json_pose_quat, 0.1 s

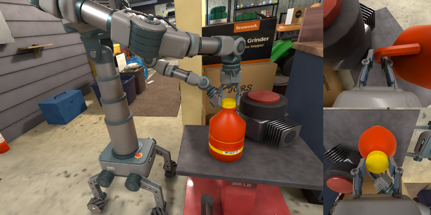R 585 -90 270, 1 0 -100, -100 -4 -1, 54. L 632 14 151, 67 -37 -64, -48 -88 0, 17. Base. Camera 483 -740 577, -25 86 -44, 97 22 -12
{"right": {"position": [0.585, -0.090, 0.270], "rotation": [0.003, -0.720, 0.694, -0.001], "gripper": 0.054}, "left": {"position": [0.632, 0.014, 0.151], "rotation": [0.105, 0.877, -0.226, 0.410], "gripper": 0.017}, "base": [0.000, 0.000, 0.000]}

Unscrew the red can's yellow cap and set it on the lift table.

{"right": {"position": [0.585, -0.090, 0.271], "rotation": [0.002, -0.858, 0.514, 0.004], "gripper": 0.045}, "left": {"rotation": [0.104, 0.877, -0.225, 0.411], "gripper": 0.000}}
